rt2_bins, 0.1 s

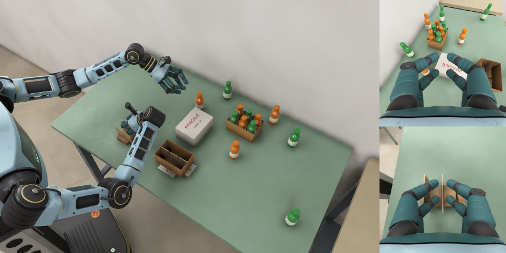R 471 77 81, -28 65 -70, 92 39 0, 14, tips 19 -15 131, 19 15 131, -19 15 131, -19 -15 131. L 703 14 229, 53 -63 -57, -76 -64 0, 14, tips 19 15 131, 19 -15 131, -19 -15 131, -19 15 131. Base. Camera 283 -731 1141, 30 50 -81, 84 -54 -2

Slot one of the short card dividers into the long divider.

0 128 128 128 128 128 128 245 128 130 128 128 126 128 128 126 128 128 130 128 128 128 128 128 128 128 225 128 128 128 128 128 128 128 128 128 128 128 128 128 128 128
